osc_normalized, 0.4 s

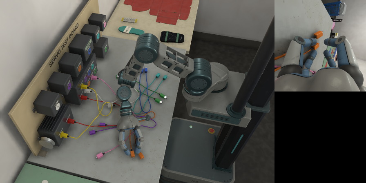R 374 443 852, -36 77 -53, 49 64 59, 40, tips 0 -29 158, 30 0 158, 0 29 157, -30 0 157. Base. Camera 223 992 1932, 15 -63 -76, -97 -24 1

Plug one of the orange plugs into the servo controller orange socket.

[0.008, -0.010, -0.018, 0.011, -0.007, 0.002, 0.90, 0.000, 0.046, -0.019, -0.068, 0.000, -0.030, 0.000, -0.063, -0.027, 0.070, 0.000, -0.028, 0.000, 0.000, 0.000]
